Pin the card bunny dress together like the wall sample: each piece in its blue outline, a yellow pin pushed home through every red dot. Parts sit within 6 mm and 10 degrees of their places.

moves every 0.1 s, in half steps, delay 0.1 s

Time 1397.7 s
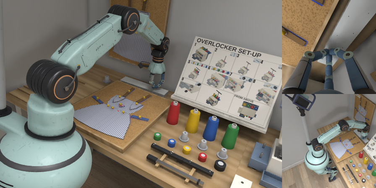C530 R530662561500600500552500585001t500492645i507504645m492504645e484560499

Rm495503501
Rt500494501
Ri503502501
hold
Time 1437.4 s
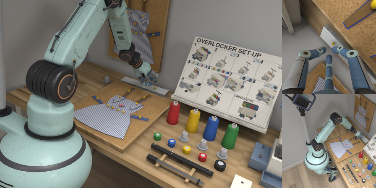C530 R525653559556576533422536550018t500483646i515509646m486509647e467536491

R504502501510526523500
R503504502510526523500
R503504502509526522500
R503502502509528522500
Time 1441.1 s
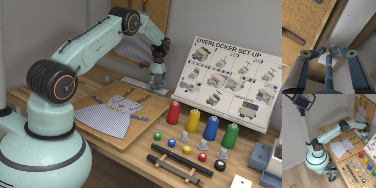C530 R531664562500600500552500585018t500483646i515509646m486509647e485562499

hold
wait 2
Rt500505500i496498500m504497500
hold
Rt500505500m504497500
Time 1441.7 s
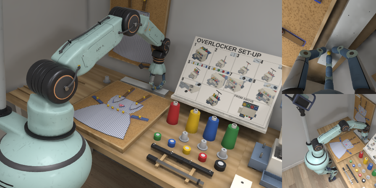C530 R531664562500600500552500585014t500486647i514508646m487508647e485562499

Rt500505500i496498500m505497500
Rt500505500i496498500
Rt500501500i499500500m501499500
Rt500503498i495497497m506497496
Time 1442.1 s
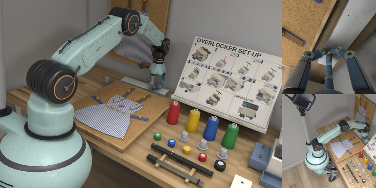C530 R531663562500600500552500585007t500490647i511507647m490506648e485562499

Rt500507496i491494494m510494493
Rt500510494i488492492m513492491
Rm512493493
Ri489494493
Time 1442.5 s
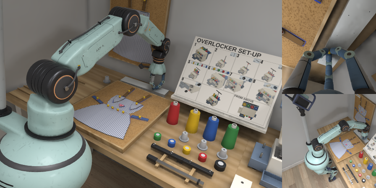C530 R531664562500600500552500585005t500490646i510506646m491505646e485562499

Rt500506497i493496496m508496496
hold
hold
hold
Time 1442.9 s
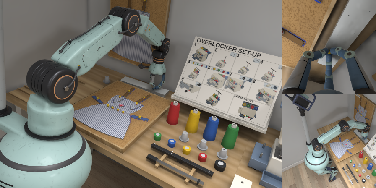C530 R531664562500600500552500585005t500490646i510506646m491505646e485562499

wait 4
Rt500503499i496497498m504498498
Rt500499500i499500500m501500500
Rt500498500i502501500m498501500
Rt500496500i503502500m497502500
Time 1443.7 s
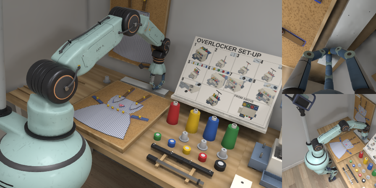C530 R531663562500600500552500585007t500489647i511506646m490505647e485562499

hold
hold
Rt500498500m498501500
hold
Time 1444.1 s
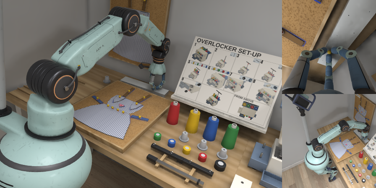C530 R531664562500600500552500585015t500485647i514508646m487507647e485562499

Rt500505500i496498500m504498500
Rt500505500
Rt500505500i496498500
Rt500503500i498499500
Rt500504498i496497497m505497497
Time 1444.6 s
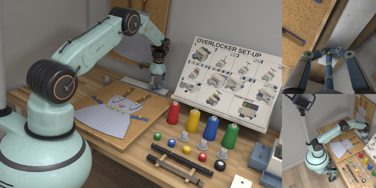C530 R531663562500600500552500585008t500489647i511507647m490506647e485562499

Rt500507496i491494494m510495494
Rt500509494i488492492m513493491
Rm512493493
hold
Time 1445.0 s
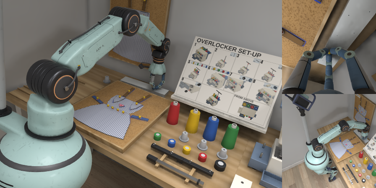C530 R531664562500600500552500585005t500490646i510506646m491505646e485562499

Ri489494494m511494494
hold
hold
R500496500
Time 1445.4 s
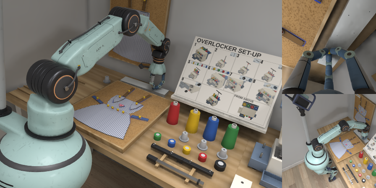C530 R531664562500600500552500585005t500490646i510506646m491505646e485562499

R500492500
R500488500
R500482500
R500476500
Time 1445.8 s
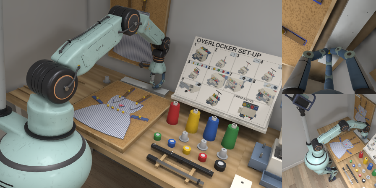C530 R531661562500600500552500585005t500490646i510506646m491505646e485560498

R500476500
R500482500
R500490500
hold
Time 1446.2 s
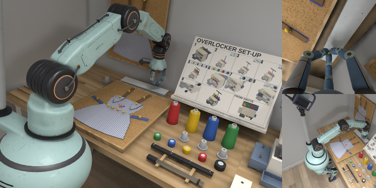C530 R531657562500600500552500585005t500490646i510506646m491505646e484558498

hold
hold
R487486485
R472476468
R453480446501500498500
